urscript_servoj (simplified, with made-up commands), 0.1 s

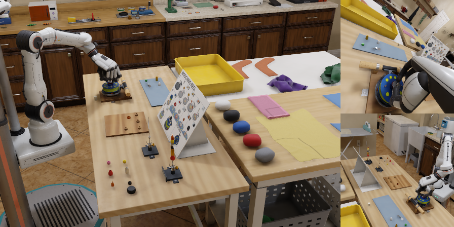R joints -33 -2 114 -62 80 73, 520 146 93, 0 0 -100, 67 -74 0, 10, tips 25 43 154, 25 86 157, 9 64 92, -14 60 81, -31 59 74. Torso joints 383. Base. Camera -246 -1810 999, 46 75 -48, 85 -53 -2
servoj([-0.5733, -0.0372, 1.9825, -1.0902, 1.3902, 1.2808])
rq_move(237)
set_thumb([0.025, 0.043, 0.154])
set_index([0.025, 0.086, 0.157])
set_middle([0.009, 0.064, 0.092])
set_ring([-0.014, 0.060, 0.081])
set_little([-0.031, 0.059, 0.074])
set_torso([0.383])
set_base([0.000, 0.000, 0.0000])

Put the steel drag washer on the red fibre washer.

servoj([-0.5721, -0.0326, 1.9873, -1.0894, 1.3790, 1.2919])
rq_move(255)
set_thumb([0.024, 0.047, 0.153])
set_index([0.026, 0.082, 0.155])
set_ring([-0.015, 0.060, 0.081])
set_little([-0.030, 0.059, 0.074])
set_base([0.000, 0.000, -0.0001])
